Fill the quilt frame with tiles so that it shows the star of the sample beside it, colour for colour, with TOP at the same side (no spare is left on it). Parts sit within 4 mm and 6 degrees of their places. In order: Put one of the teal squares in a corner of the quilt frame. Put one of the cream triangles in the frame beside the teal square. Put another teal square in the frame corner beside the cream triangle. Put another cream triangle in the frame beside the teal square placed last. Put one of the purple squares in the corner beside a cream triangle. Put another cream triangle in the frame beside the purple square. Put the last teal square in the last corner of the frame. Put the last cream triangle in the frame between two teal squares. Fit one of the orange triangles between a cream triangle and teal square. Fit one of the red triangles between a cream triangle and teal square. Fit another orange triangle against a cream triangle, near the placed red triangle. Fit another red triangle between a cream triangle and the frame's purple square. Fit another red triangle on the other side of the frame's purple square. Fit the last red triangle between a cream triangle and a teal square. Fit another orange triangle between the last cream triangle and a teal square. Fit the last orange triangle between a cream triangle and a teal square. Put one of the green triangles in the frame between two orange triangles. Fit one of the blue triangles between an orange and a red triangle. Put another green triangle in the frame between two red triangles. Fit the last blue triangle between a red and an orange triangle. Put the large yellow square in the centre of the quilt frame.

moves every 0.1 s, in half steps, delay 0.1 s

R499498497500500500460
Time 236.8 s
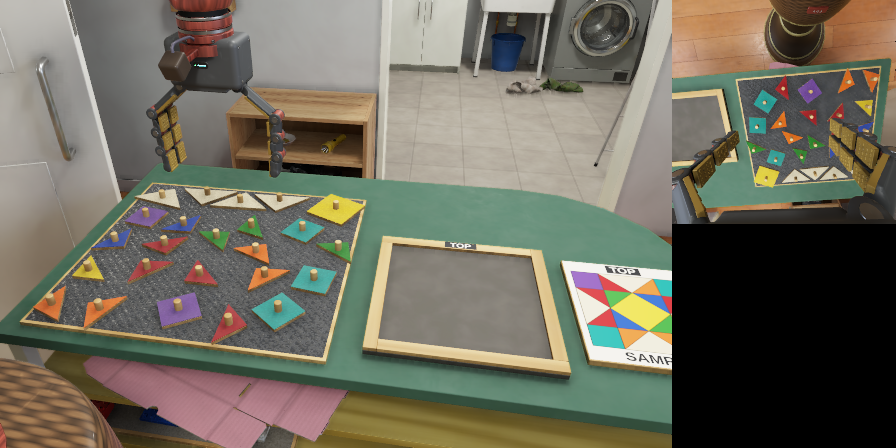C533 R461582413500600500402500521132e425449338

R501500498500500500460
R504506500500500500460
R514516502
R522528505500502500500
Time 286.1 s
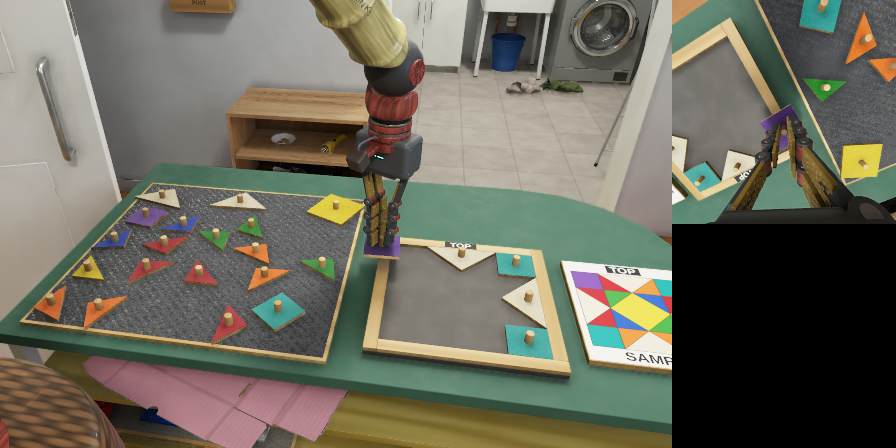C533 R521623436498600499419499559011e468489374

R532504512503508497500
R509498504
R498498499501500498500
hold
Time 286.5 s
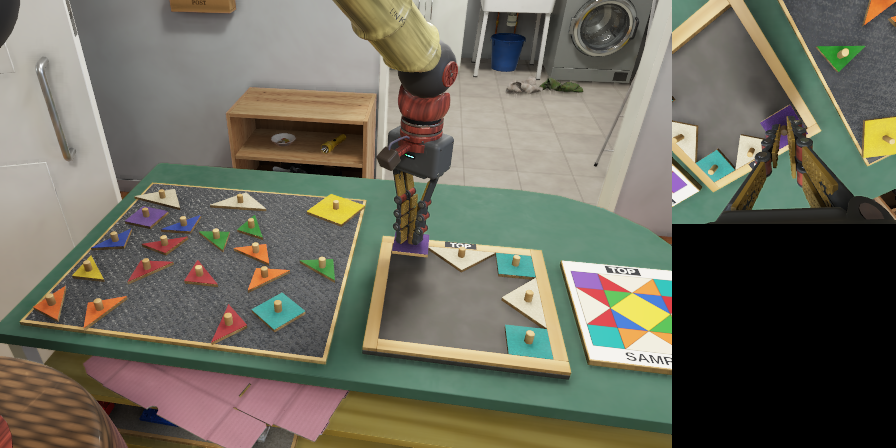C533 R531625440499600500423499564011e473495375

R497498501
R497498501
R496508498501498498500
R494520498501496498500
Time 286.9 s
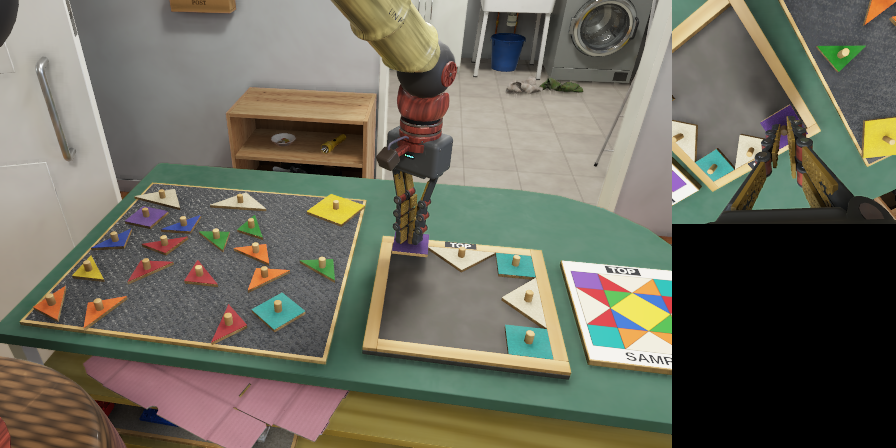C533 R531625440500600500423500564011e473495376

R494524498
R496520498
R498512499500500500500
R497508501
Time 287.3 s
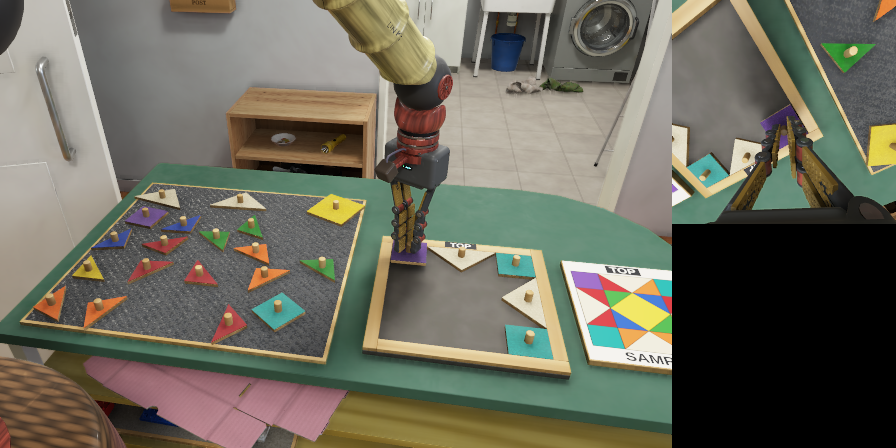C533 R530630440500600500422500562011e473498377

R497502503
R496500505
R496498505
hold
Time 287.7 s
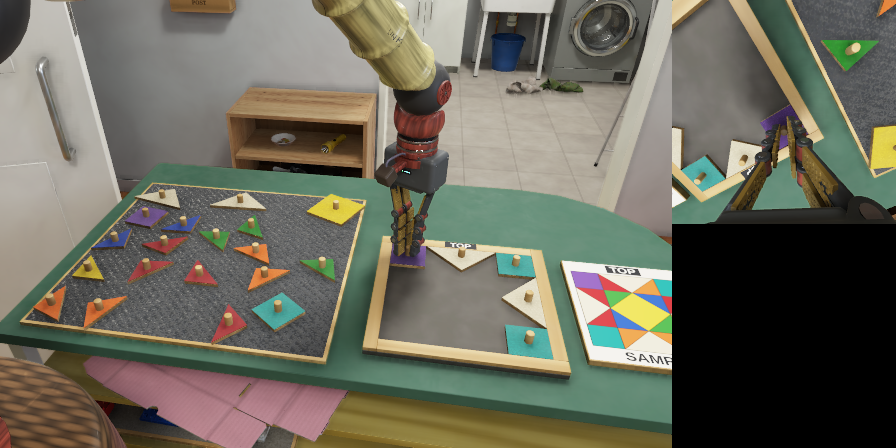C533 R530632441500600500422500562011e474500378

hold
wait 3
R493496497
hold
hold
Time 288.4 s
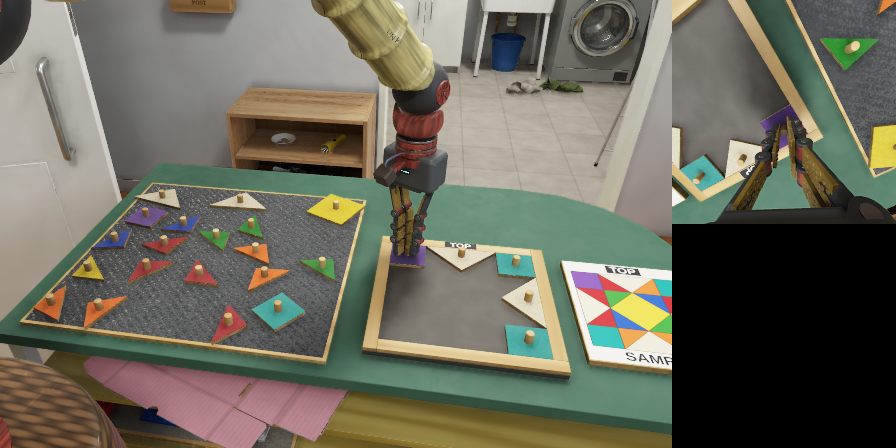C533 R530632441500600500422500562011e473500378

hold
R496496498500500500500
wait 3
R496496498500500500516
hold
hold
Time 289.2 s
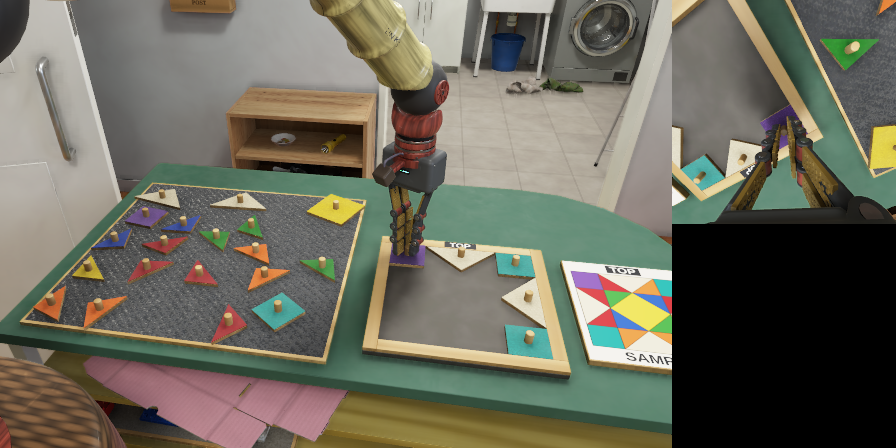C533 R530632441501600500422501562011e473499378

hold
hold
hold
R499492497
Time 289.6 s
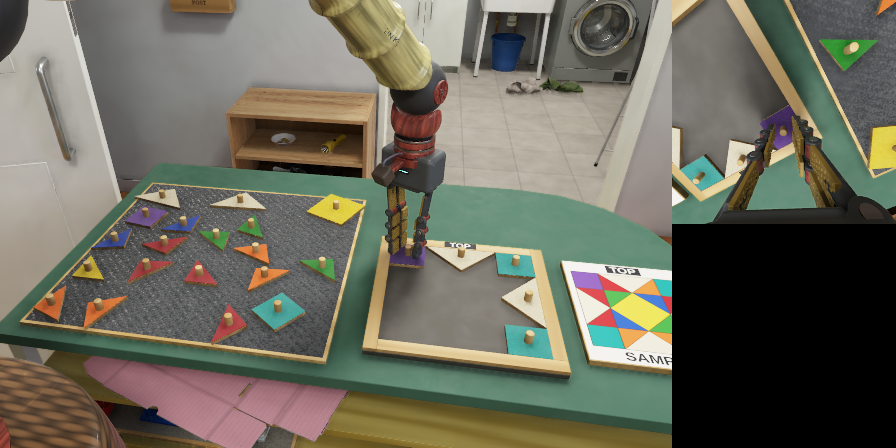C533 R529632441501600500422501562027e473499378

R496480498499500502500
R491468501
R482458506502498501500
R465460511500496500500
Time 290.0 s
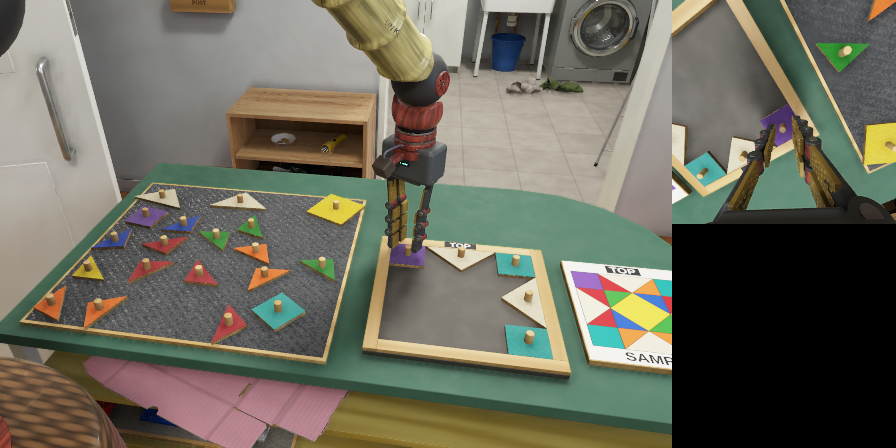C533 R529628441500600500422500562027e472498377

R439466522500492500500
R413478535500486500500
R397486543500484500500
R386494547500484500500
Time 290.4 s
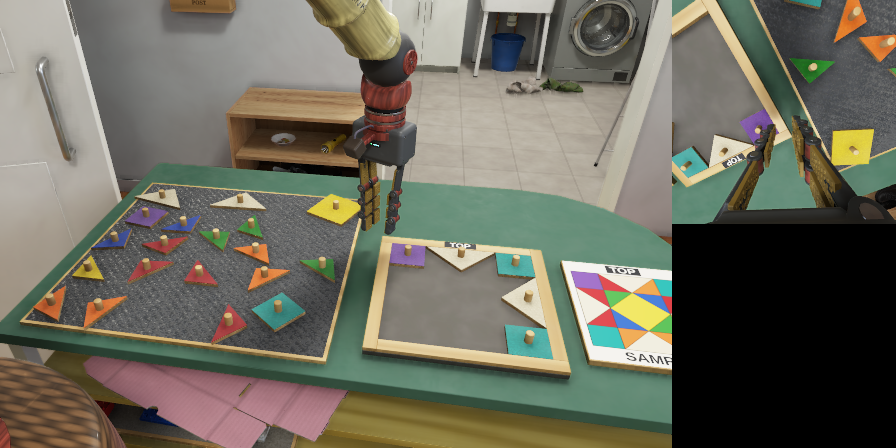C533 R515622447500600500417500556027e465492378

R382496547500484500500
R383496545500482500500
R383496545499482502500
R383498545501482503500
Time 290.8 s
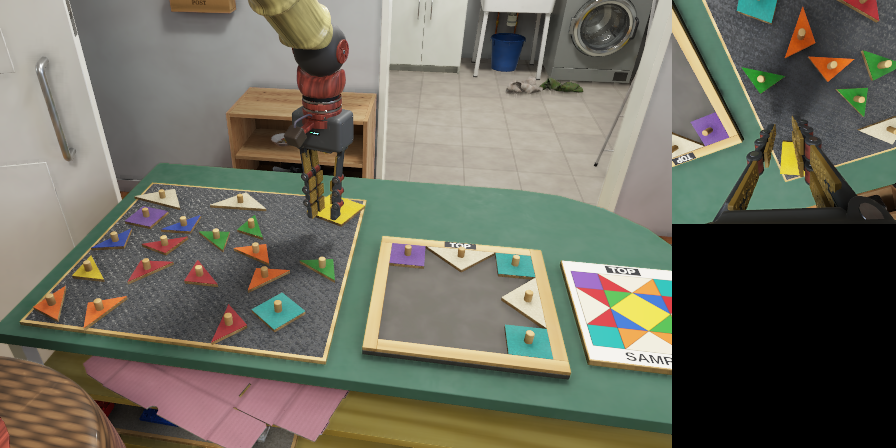C533 R491622457501600500411501545027e453488383

R384496548502482501500
R384494546502484501500
R384494546499484502500
R384496546499482502500
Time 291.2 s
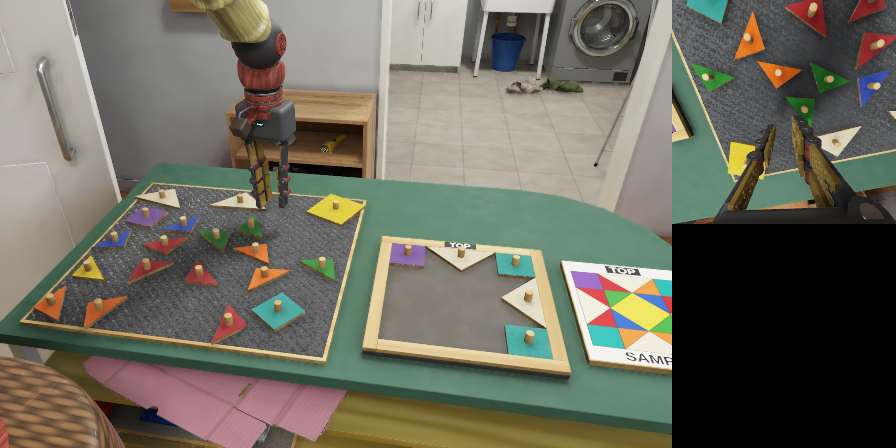C533 R466622468501600500406501534027e440488389

R384498548502482501500
R384498546502484501500
R385498544501484503500
R387500545501482503500
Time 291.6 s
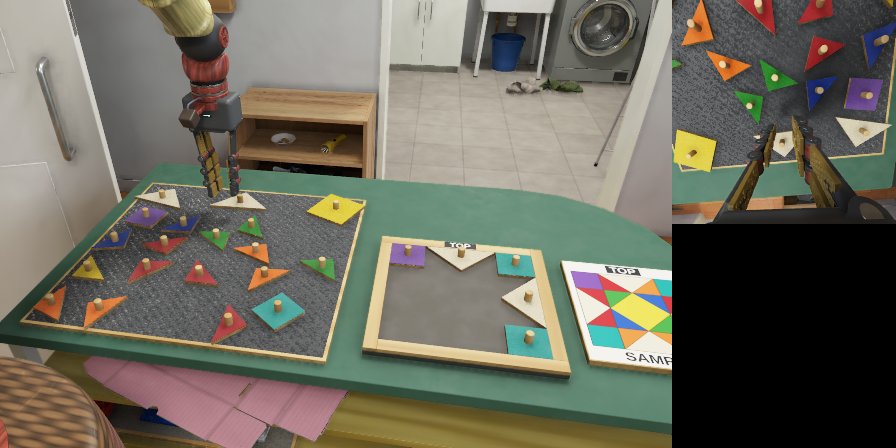C533 R441622478501600500402501522027e427490394

R387506545501482503500
R389510546502484501500
R397512543502484501500
R416512534502486501500
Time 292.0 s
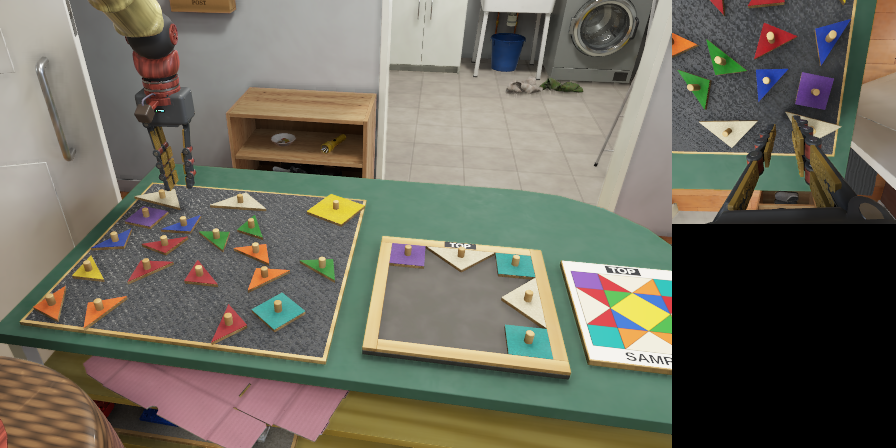C533 R417624488501600500400501510027e415495400

R446508518501492503500
R475504509501496503500
hold
hold
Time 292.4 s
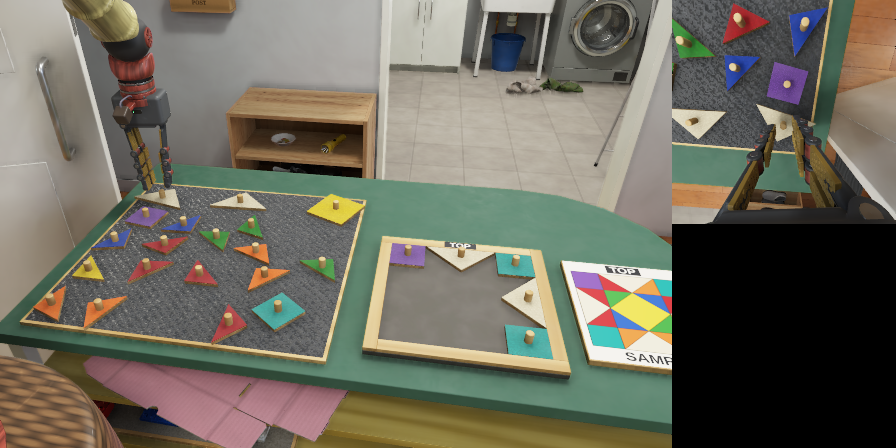C533 R406627493500600500400500504027e408500403

hold
hold
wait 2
R503496497
R506496496
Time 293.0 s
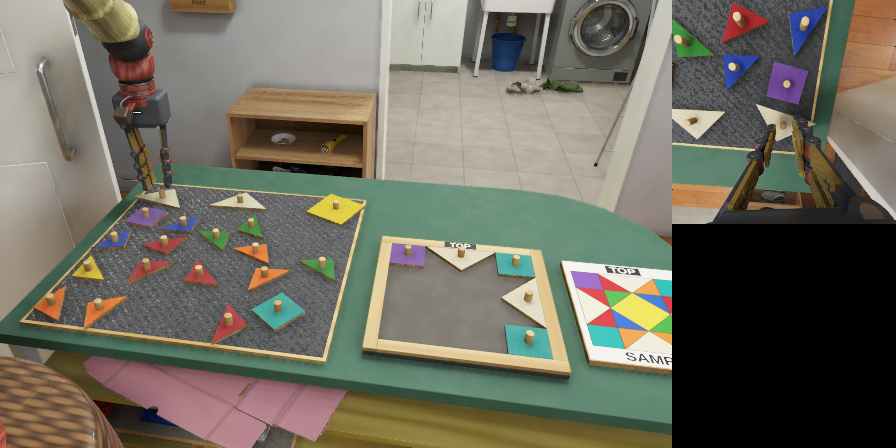C533 R407627493500600500400500504027e408500404

hold
R503496497
hold
hold
R499512497
